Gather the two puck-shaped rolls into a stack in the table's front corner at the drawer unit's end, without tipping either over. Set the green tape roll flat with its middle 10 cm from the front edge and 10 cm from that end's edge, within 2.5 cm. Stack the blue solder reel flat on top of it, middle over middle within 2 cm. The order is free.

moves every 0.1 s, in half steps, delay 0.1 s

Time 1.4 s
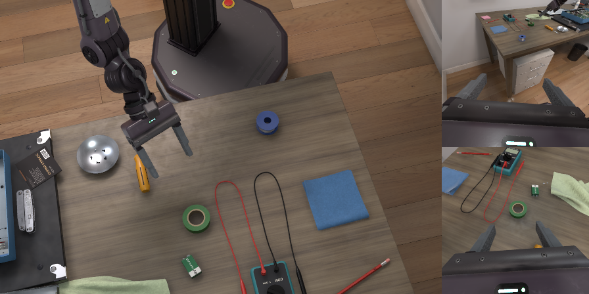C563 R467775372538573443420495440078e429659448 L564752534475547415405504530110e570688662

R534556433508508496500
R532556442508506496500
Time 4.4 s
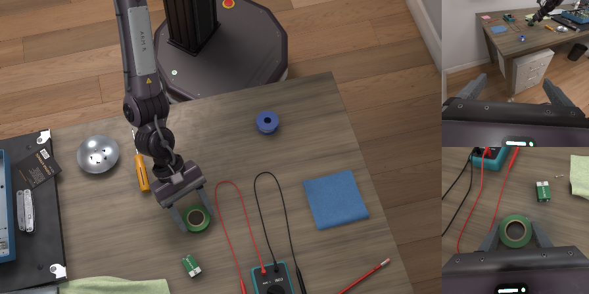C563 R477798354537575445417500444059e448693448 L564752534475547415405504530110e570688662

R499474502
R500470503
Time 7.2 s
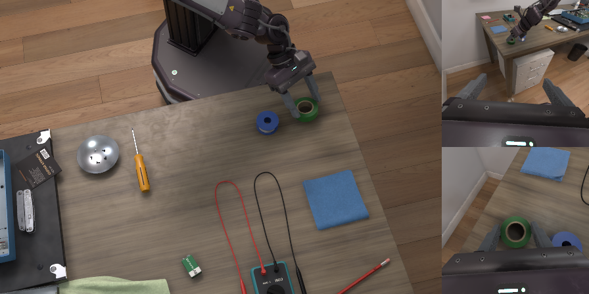C563 R544794423543574449423500436049e452694447 L565752534475547415405503530110e570688662

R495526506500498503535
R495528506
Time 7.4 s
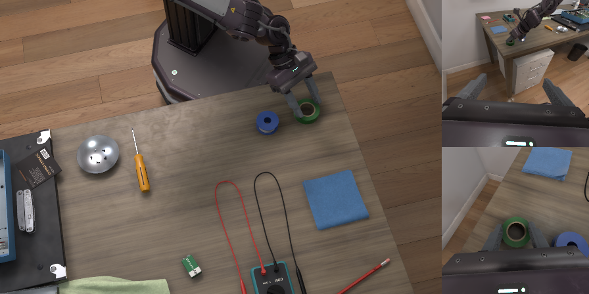C563 R544794423544573447423500436049e452695448 L564752535475546415405504530110e570688661

hold
R495528506505498504500
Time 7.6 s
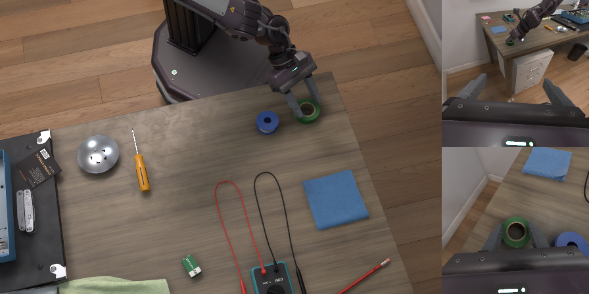C563 R544794423544573447423500436049e452695448 L564752535475546415405504530110e570688661

hold
R492530504
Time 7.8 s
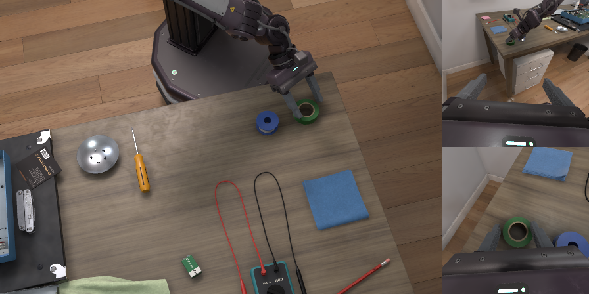C563 R545794424544573447424500436073e453695448 L565752535476546415404504529110e570689661

hold
R494518501
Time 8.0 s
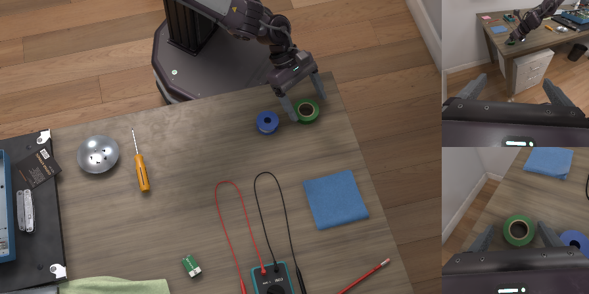C563 R544798424543574448424499435084e453696449 L565753534475546415404503529110e570689662

R497496498
L495498506
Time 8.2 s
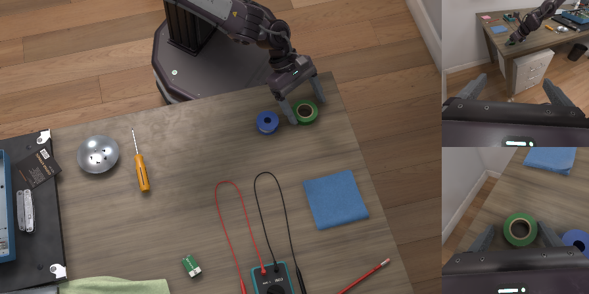C563 R543798423543575449424500435084e453696448 L565752533475547415405503530110e570688661

hold
L500500503
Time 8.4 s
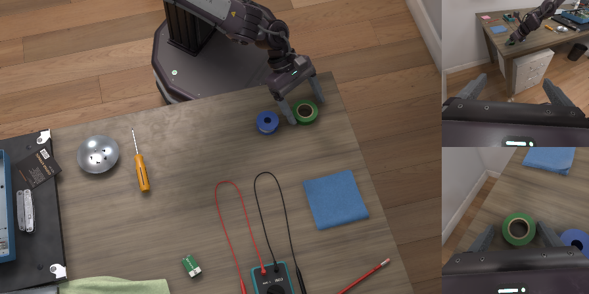C563 R543798424543574449424500435084e453696448 L564752534475547415405504530110e570688662

R500498500 L500500500
R498496499
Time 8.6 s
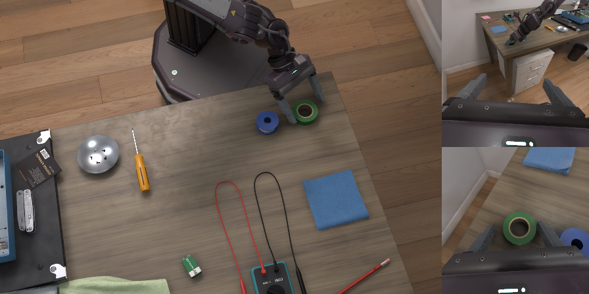C563 R543798424543575449424500435084e453696448 L565752534475547415405503530110e570688662

R496482502
R492466507
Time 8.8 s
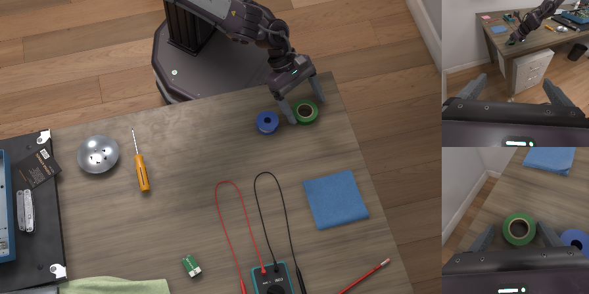C563 R543796424543575449424500435084e452695448 L565752534475547415405503530110e570688662

R482450507500504500500
R466442504502510501492
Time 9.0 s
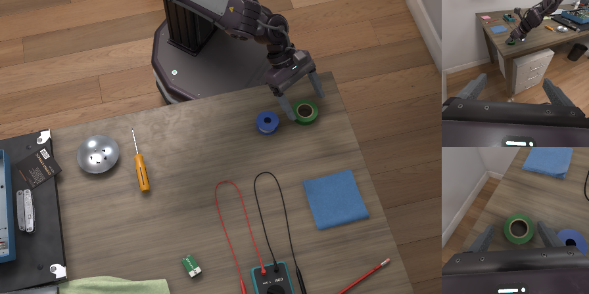C563 R541791425543575449423500436084e449691447 L564752534475547415405504530110e570688662

R439458494503518502500
R415482483505524504500
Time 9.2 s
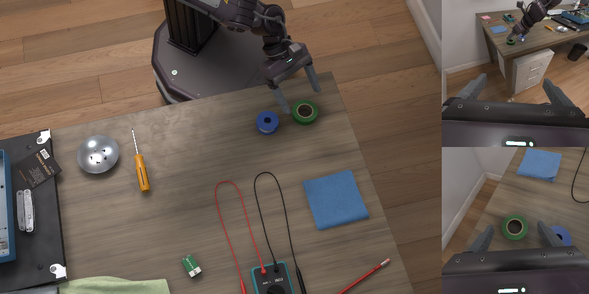C563 R535786424538576447419500441084e445686446 L564752534475547415405504530110e570688662

R414500474505524504500
R425512473505520504500
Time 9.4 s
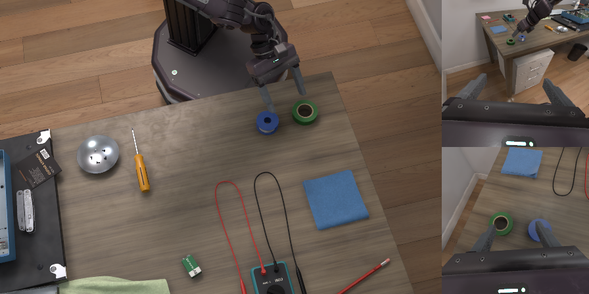C563 R525786421532577445414500449076e441682446 L564752534475547415405504530110e570688662

R449516478503512502500
R471514482
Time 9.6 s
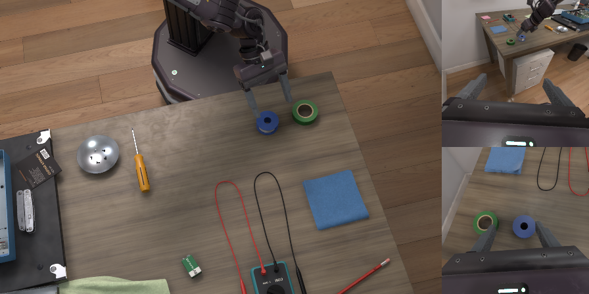C563 R519788418529578445411500454076e440681446 L564752534475547415405504530110e570688662

R486508492
R494502498
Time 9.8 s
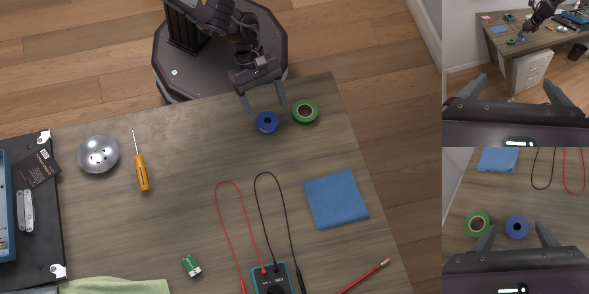C563 R518789417529578445411500454076e439681446 L564752534475547415405504530110e570688661

hold
hold
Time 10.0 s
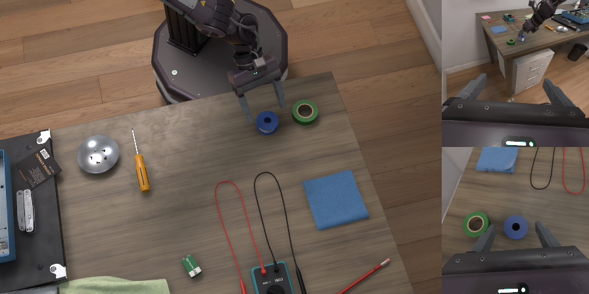C563 R518789417528578445411500454076e439681446 L564752534475547415405504530110e570688661

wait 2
R502510497
R505524494
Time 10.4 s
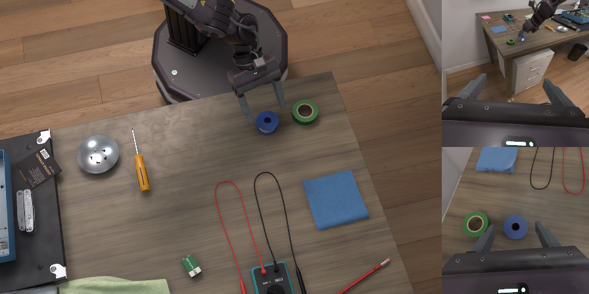C563 R518789417528578445411500454076e440681446 L564752534475547415405504530110e570688661

R506530492
R505530491500500500484
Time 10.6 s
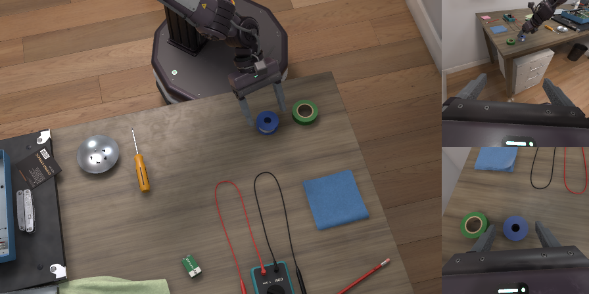C563 R518793416528578445411500454076e441684446 L564752534475547415405504530110e570688661

R503524492
R502516494
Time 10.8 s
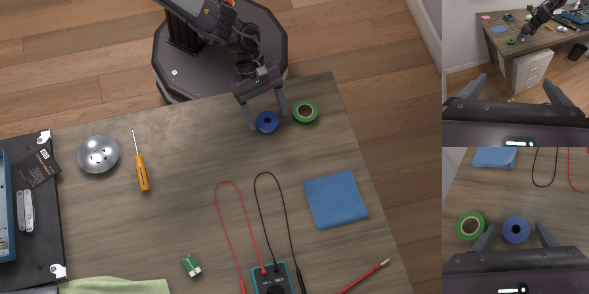C563 R519796414528578445411500454076e443687447 L564752534475547415405503530110e570688661

R501508498
hold
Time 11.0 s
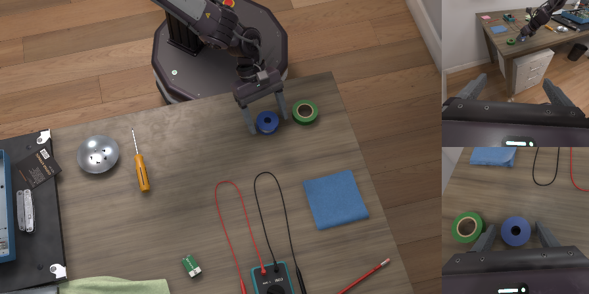C563 R519798414528578445411500454076e443688447 L564752534475547415405504530110e570688662

hold
hold
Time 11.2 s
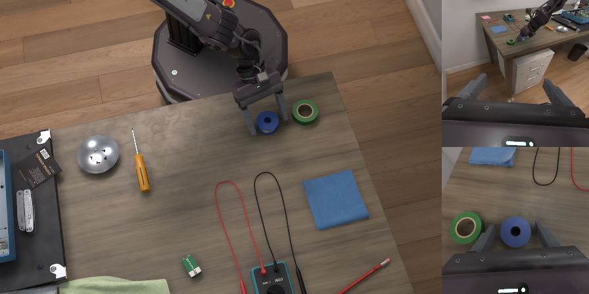C563 R519798414528578445411500454076e443688447 L564752534475547415405504530110e570688662

hold
R499498502500500500460
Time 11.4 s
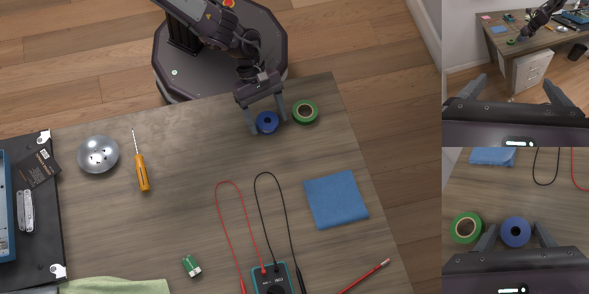C563 R519798414528578445411500454060e443688447 L564752534475547415405504530110e570688662

R499498502500500500460
R500498500498500499490
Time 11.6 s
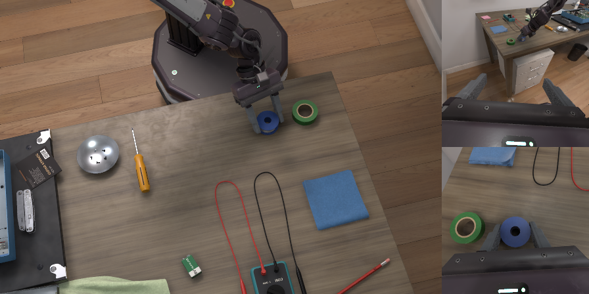C563 R519798414528578445411500454053e443688447 L564752534475547415405504530110e570688662

R500498500498500499490
R500496503500500500490
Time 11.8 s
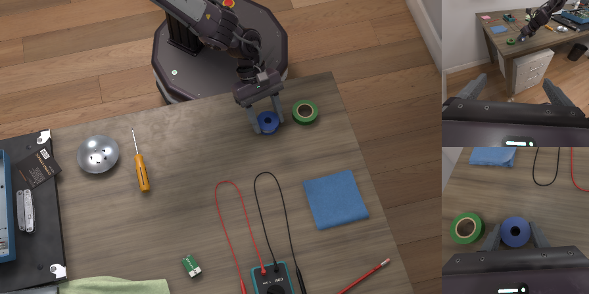C563 R519798413529578444411500454053e443688447 L564752534475547415405504530110e570688662

R500488503
R499476502
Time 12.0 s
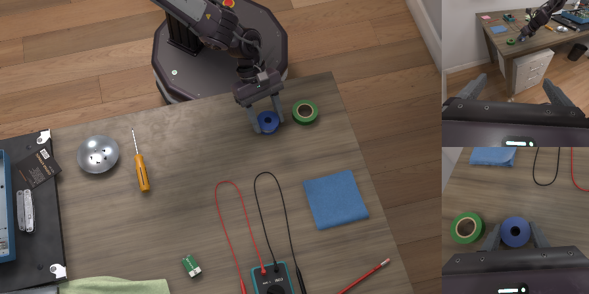C563 R520797414529578444411500454053e443687447 L564752534475547415405504530110e570688662

R499472502
R499474502
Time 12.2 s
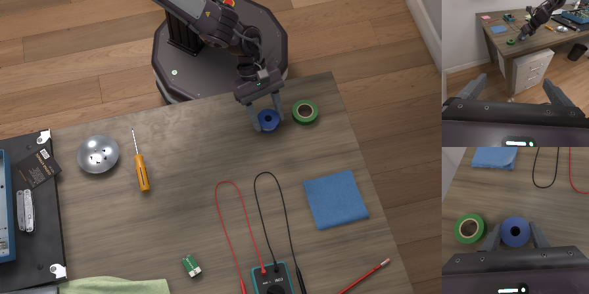C563 R520794414529578445411500454053e442685447 L564752534475547415405504530110e570688661

R499484502
hold
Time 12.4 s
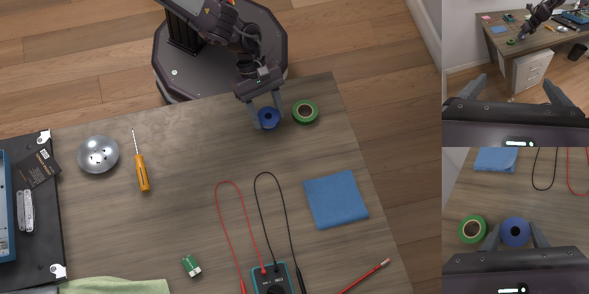C563 R519792414529578445411500454053e441684446 L564752534475547415405504530110e570688662

hold
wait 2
R511486506500498500500
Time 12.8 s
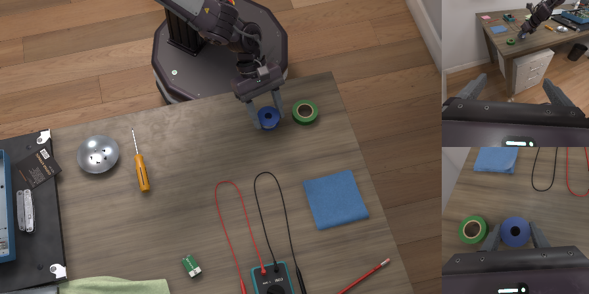C563 R520792414529578445411500454053e441684446 L564752534475547415405504530110e570688662

R527476511500494500500
R549472518500486500500
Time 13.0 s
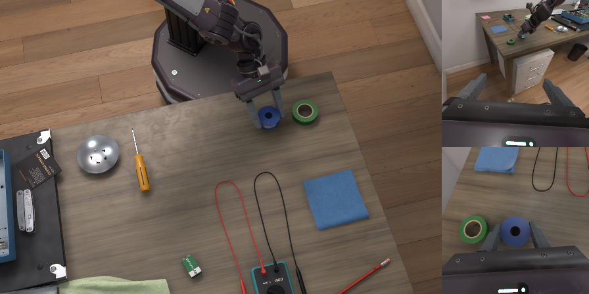C563 R521791414529578445412500453053e442683446 L564752534475547415405504530110e570688662

R571474526501478498500
R578488527500476500500
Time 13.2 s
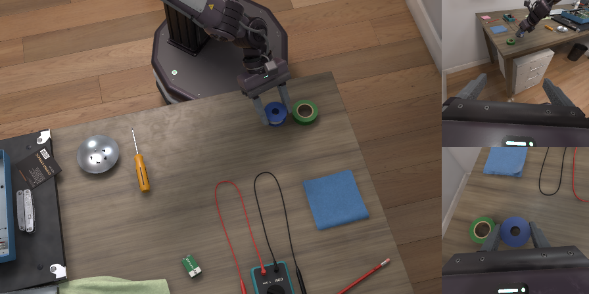C563 R528788416533578447415500447053e443684446 L564752534475547415405504530110e570688662

R575506524500478500500e540528498
R551520519
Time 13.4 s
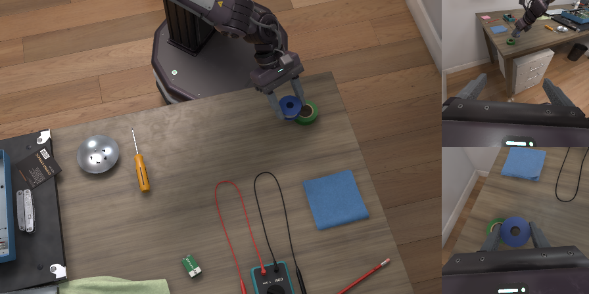C563 R537788419537578450420500440053e448688446 L564752534475547415405504530110e570688662

R525524509500496500500
R511520506
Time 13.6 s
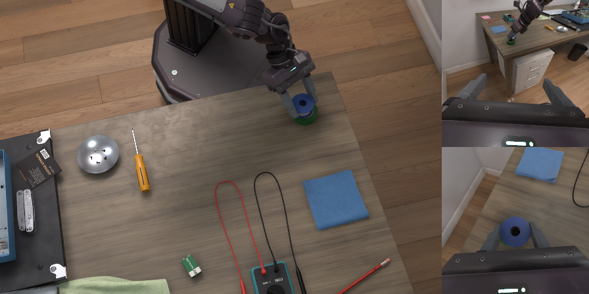C563 R542790421539579452422500437053e450690446 L565752534475547415405503530110e570688662

R505514504
hold
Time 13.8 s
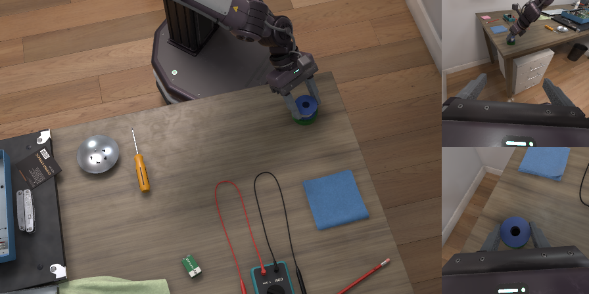C563 R543793421539579452423500437053e452692446 L564752534475547415405504530110e570688662

hold
hold
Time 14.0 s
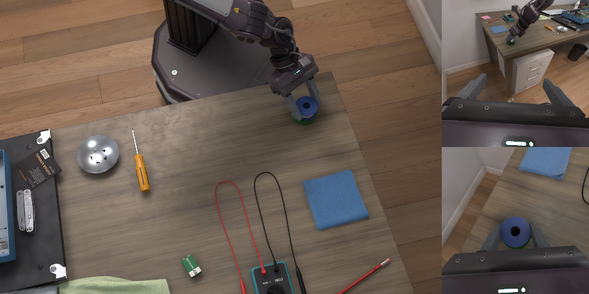C563 R543793421539578452423500437053e452692446 L564752534475547415405504530110e570688662

R497500500
hold
R497500500500500500523
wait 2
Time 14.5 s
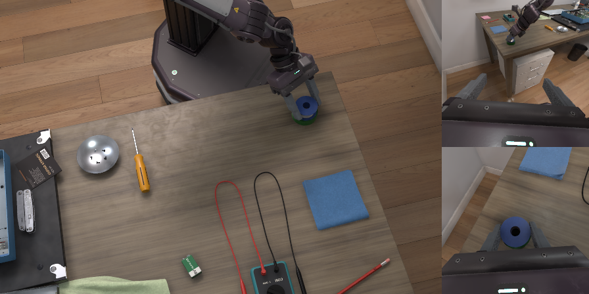C563 R543793421539578452423500437053e452692446 L564752534475547415405504530110e570688662

R499500502
hold
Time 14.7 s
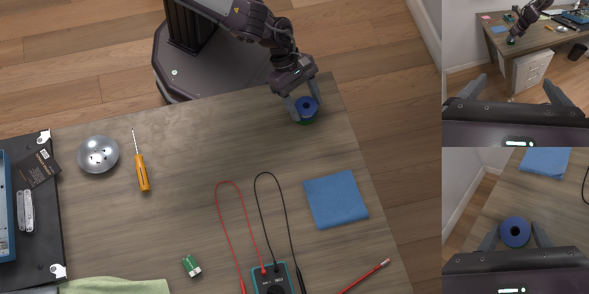C563 R543793421539579452423500437075e452692446 L564752534475547415405503530110e570688662

hold
R496490505
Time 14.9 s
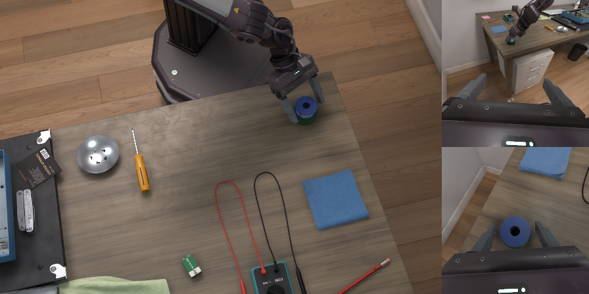C563 R543794421539579452423500437076e452692446 L564752534475547415405504530110e570688662

R493476510
R484458518
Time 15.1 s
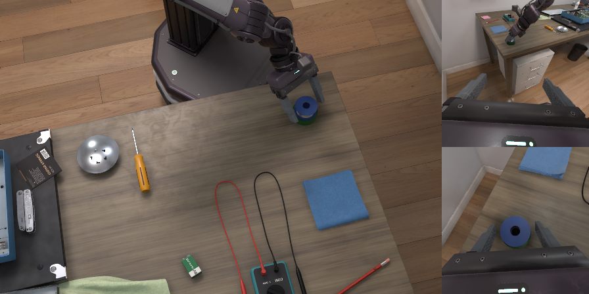C563 R542792422539579452423500437076e450691446 L564752534475547415405504530110e570688662

R475440529
R468430538
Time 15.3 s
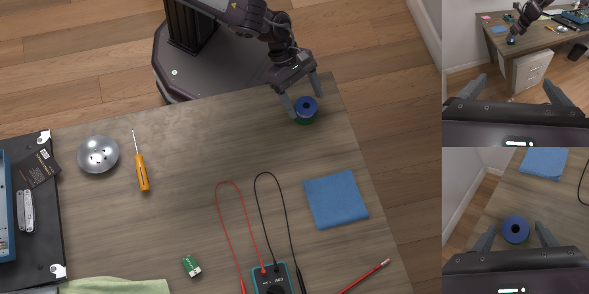C563 R540787424539579452423500437076e447686445 L564752534475547415405503530110e570688662

R462428546
R459432550
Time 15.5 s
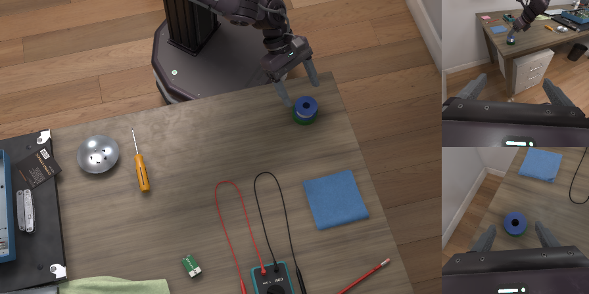C563 R537779428539578452423500437076e442680445 L564752534475547415405504530110e570688662

R459438550
R468452541
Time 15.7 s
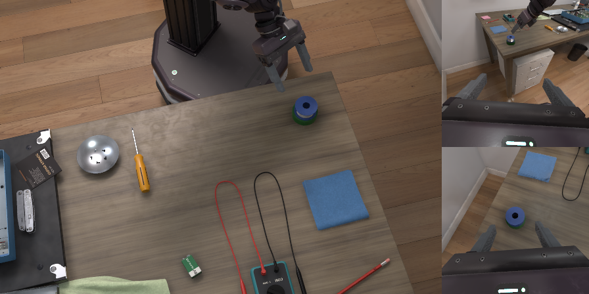C563 R532771434539578452423500437076e438674445 L564752534475547415405504530110e570688662

R477466530
R487480517
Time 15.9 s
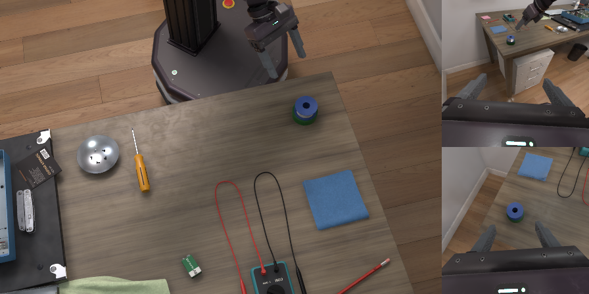C563 R529766438539578452423500437076e436671445 L564752534475547415405504530110e570688662

hold
R499498502
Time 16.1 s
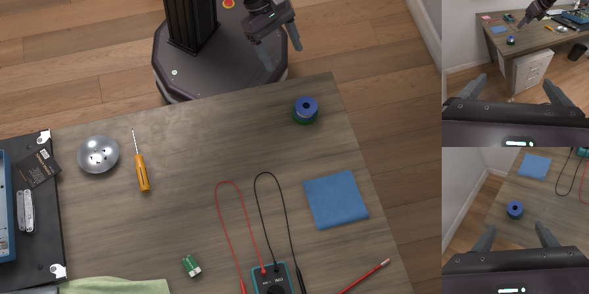C563 R528765439539578452423500437076e435670445 L564752534475547415405504530110e570688662

hold
hold
hold
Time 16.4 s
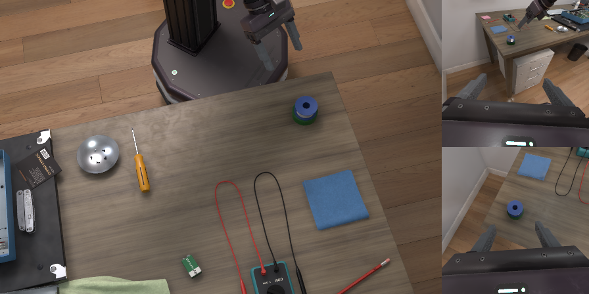C563 R528765439539579452423500437076e435670445 L564752534475547415405504530110e570688662

hold
R496500502
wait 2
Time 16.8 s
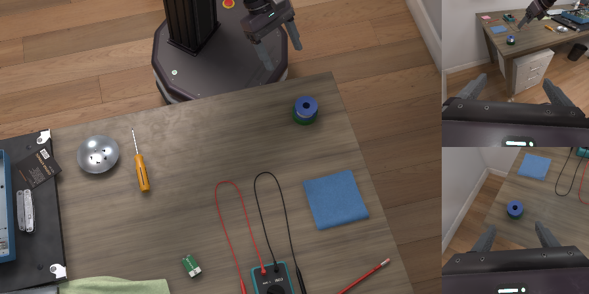C563 R527765439539579452423500437076e435670445 L564752534475547415405504530110e570688662

hold
hold
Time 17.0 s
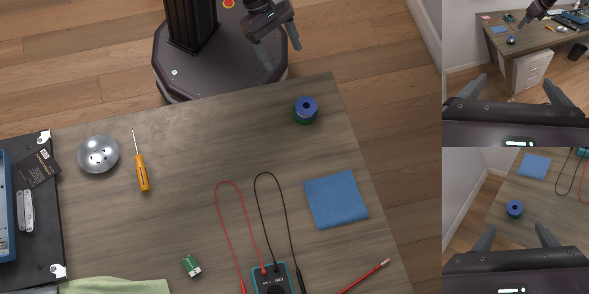C563 R527765439539579452423500437076e435670445 L564752534475547415405504530110e570688662

hold
hold
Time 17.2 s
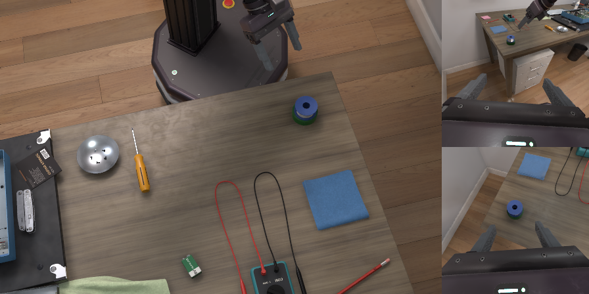C563 R527765439539579452423500437076e435670445 L564752534475547415405504530110e570688662

hold
hold
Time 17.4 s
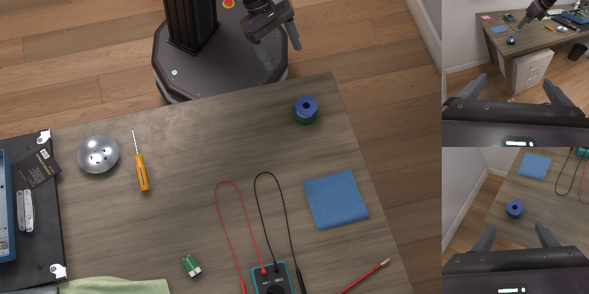C563 R527765439539579452423500437076e435670445 L564752534475547415405504530110e570688662

hold
hold
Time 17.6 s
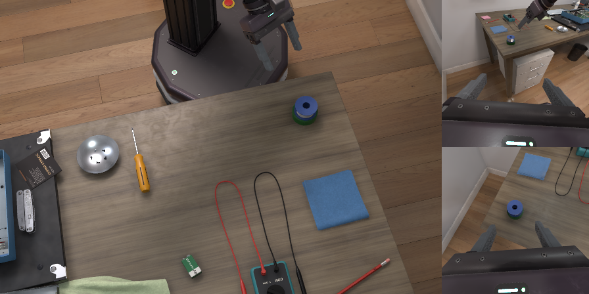C563 R527765439539579452423500437076e435670445 L564752534475547415405504530110e570688662

done
